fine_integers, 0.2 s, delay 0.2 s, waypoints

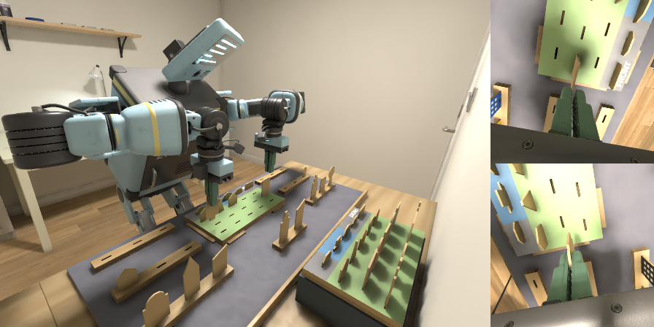R 458 -137 121, 0 0 -100, 100 1 0, 2. L 446 141 129, 0 0 -100, -100 -1 0, 4. Base. Camera 885 -500 444, -61 71 -36, 75 66 3
45837,-13651,12076,-22104,-22305,42,209,44622,14054,12853,-22298,22108,-57,420,0,0,0

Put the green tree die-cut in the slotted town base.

45225,-9458,11676,-22026,-22372,-77,10,44906,18485,13153,-22281,22131,-101,1420,6,15,3
